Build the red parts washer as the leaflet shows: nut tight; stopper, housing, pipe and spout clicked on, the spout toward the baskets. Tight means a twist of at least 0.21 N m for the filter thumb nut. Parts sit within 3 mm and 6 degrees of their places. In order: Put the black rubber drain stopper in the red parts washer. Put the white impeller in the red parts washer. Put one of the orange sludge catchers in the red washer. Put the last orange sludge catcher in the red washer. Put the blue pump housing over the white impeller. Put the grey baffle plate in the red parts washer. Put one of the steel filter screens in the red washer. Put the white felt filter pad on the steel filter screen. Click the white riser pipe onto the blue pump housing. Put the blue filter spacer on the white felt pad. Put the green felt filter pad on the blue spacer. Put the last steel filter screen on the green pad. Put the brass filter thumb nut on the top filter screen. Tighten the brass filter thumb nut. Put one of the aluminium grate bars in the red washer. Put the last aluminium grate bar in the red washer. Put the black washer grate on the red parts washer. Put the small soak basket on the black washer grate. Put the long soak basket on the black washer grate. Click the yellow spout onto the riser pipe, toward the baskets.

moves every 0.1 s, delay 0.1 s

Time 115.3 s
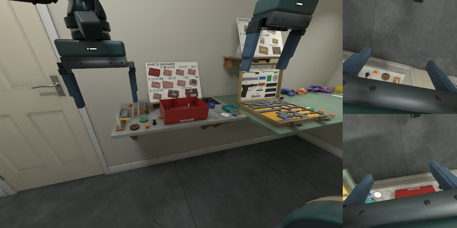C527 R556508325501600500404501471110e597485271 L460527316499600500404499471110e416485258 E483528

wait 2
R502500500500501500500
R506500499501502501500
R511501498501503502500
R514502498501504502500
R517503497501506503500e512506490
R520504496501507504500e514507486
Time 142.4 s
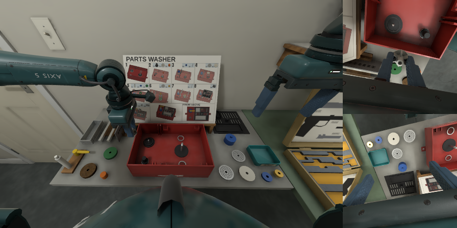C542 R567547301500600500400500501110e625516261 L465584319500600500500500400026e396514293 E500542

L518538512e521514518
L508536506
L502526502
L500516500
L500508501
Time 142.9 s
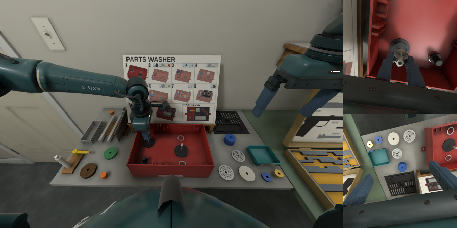C542 R567547301500600500400500501110e625516261 L474600325500600500498500400026e407520301 E500542

hold
hold
hold
L498502499
L498505499
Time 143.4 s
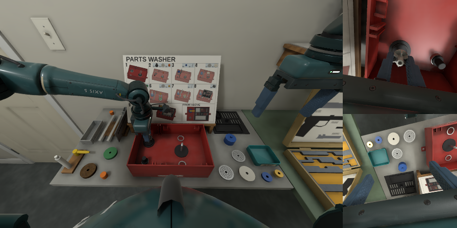C542 R567547301500600500400500501110e625516261 L474602325500600500498500400026e407521302 E500542

L498506500
L499506501
L500506500
L500507500
L500508500
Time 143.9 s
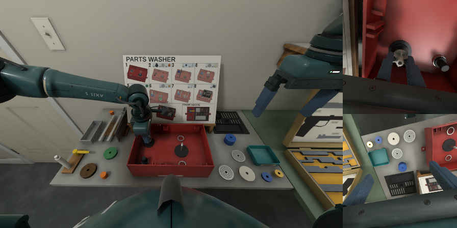C542 R567547301500600500400500501110e625516261 L473605325500600500498500400026e407523302 E500542

L500511500
L500512500
L500510500501501500500
L500505500
L500502500500500500500
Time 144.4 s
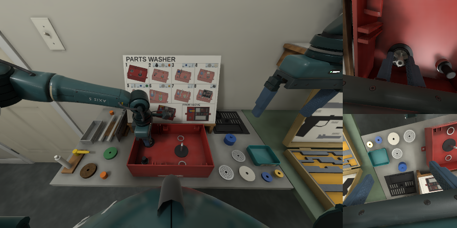C542 R567547301500600500400500501110e625516261 L473609325500600501497501400026e407525303 E500542

hold
hold
L500502500500500500512
hold
hold
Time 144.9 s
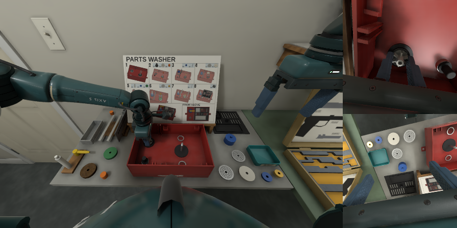C542 R567547301500600500400500501110e625516261 L473610325500600501498501400032e407525303 E500542

hold
L500494498
L500480498
L497465497500504500500
L492458492500510500500
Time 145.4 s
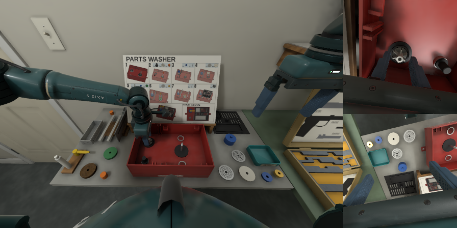C542 R567547301500600500400500501110e625516261 L473604325500600500497500400038e407524302 E500542

L487462488500515500500e483481484
L484472486500518500500e481485483
L483481486500520500500
L483487486500520500500
L483491486499519501500
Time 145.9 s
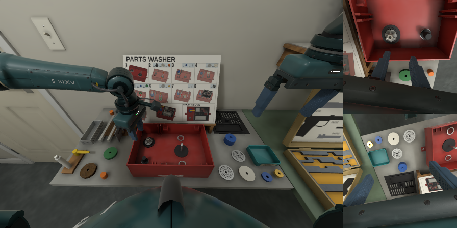C542 R567547301500600500400500501110e625516261 L466589318501600501468501405038e398516294 E500542

L483493486499519501500
L483494486500520500500
L483496485500519500500
L483498485500519500500
L483499486500519501500
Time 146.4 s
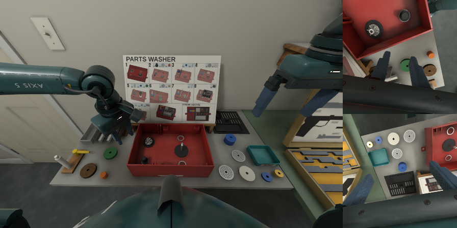C542 R567547301500600500400500501110e625516261 L457585311500600501437501422038e388517286 E500542

L483500486500520501500e485503483
L483502486500520500500e486503482
L483503486499519500500
L483504486500519500500
L483507485500519501500
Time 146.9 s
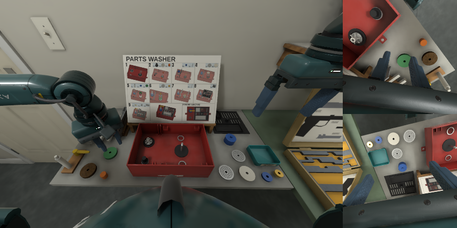C542 R567547301500600500400500501110e625516261 L448586304500600501414501449038e380520277 E500542

L483508486500519501500
L483510486499519501500
L483513486500520500500
L483518486500520500500
L483524486500519500500
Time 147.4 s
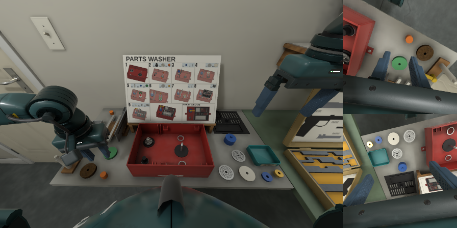C542 R567547301500600500400500501110e625516261 L439591296500600501402500482038e372526267 E500542

L485530488500516501500
L490534492500511501500
L495528496
L498514499500502500500
hold
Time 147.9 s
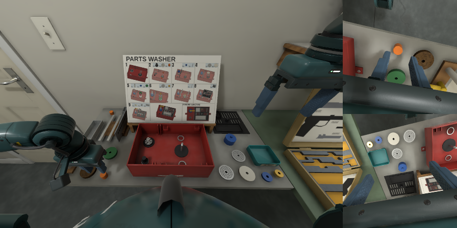C542 R567547301500600500400500501110e625516261 L434606291500600501400499503038e368534259 E500542

hold
hold
L503508501e504497508
L505516501499500500500
L504520501
L502520500
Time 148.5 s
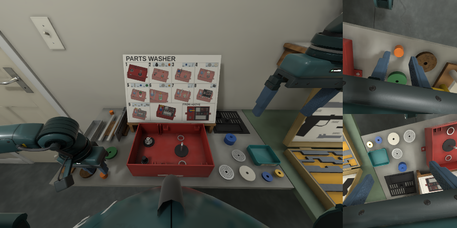C542 R567547301500600500400500501110e625516261 L435608292500600500400500503038e369533262 E500542

L500517500
L500513500
L500507500
hold
hold
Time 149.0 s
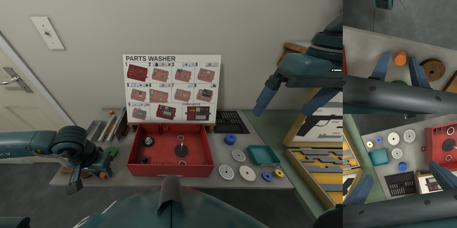C542 R567547301500600500400500501110e625516261 L435616292500600500400500503038e370535265 E500542

hold
L500500500500500500462
hold
hold
hold
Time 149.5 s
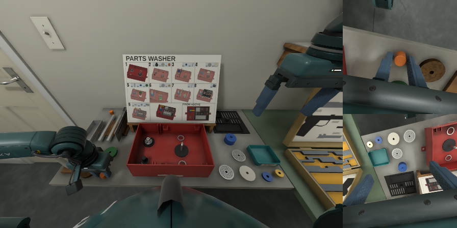C542 R567547301500600500400500501110e625516261 L435616292500600500400500503025e370535265 E500542

hold
hold
L501494500
L501484500
L503471501
L506461503
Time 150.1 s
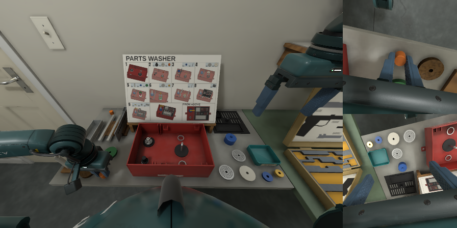C542 R567547301500600500400500501110e625516261 L435613292500600500400500503021e370535264 E500542

L513455507
L520454510e512475520
L529458514e519471531
L536465518e527471538
L542474521e534475542
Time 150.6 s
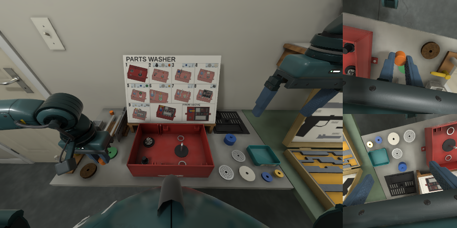C542 R567547301500600500400500501110e625516261 L443592296499600500400499503021e374525271 E500542

L545481524e538478541
L547489525500499499500e543485540
L548494525e545489537
L549500525e546494534
L549504525e547499531
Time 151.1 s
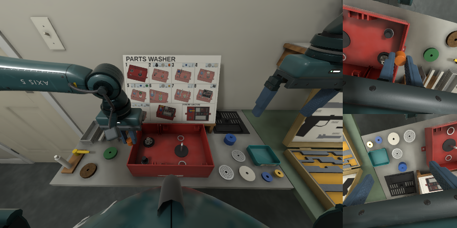C542 R567547301500600500400500501110e625516261 L467583308499600499400499502021e395515292 E500542

L548509525e547503527
L547512525e548506524
L546516525e547510521
L545518524e547514518
L542523523e544516514
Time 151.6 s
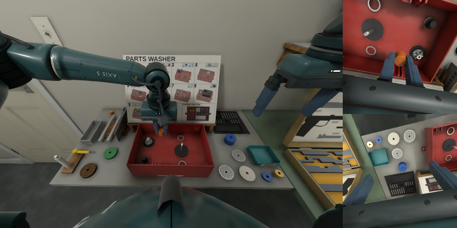C542 R567547301500600500400500501110e625516261 L492588321499600499400499502021e421516306 E500542

L539528521
L530530517
L517529511
L507523506
L502515502
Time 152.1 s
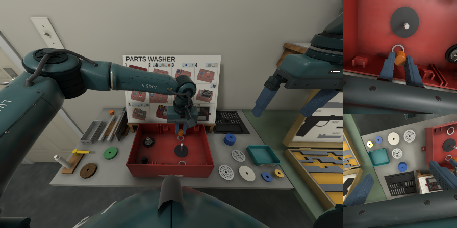C542 R567547301500600500400500501110e625516261 L509601330499600500400499502021e440526311 E500542

L499508501
hold
hold
hold
L500502500
L500504500
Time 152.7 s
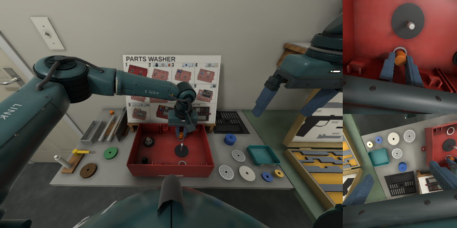C542 R567547301500600500400500501110e625516261 L510605330500600500400500502021e441528311 E500542

L500505500
L500505501
L500505500
L500506500
L500506500
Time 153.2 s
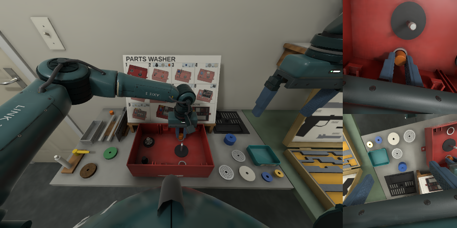C542 R567547301500600500400500501110e625516261 L510608330500600500400500502021e441530311 E500542

L500506500
hold
hold
L500502500500500500517
hold
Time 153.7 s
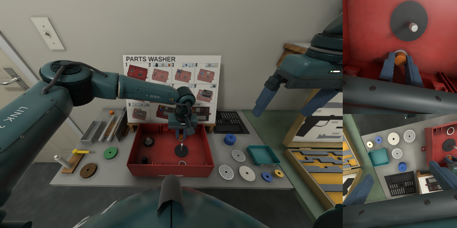C542 R567547301500600500400500501110e625516261 L510610330500600500400500502021e441531311 E500542

hold
L500500500
L500497500
L499484500
L498470500
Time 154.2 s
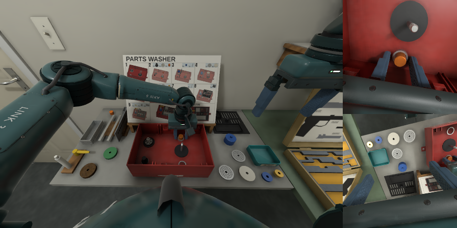C542 R567547301500600500400500501110e625516261 L510610330500600500400500502038e441531311 E500542

L491458500500499500500
L483452501500498500500
L472453502501497500500e472471491
L463459504502497501500
L456466506502496501500
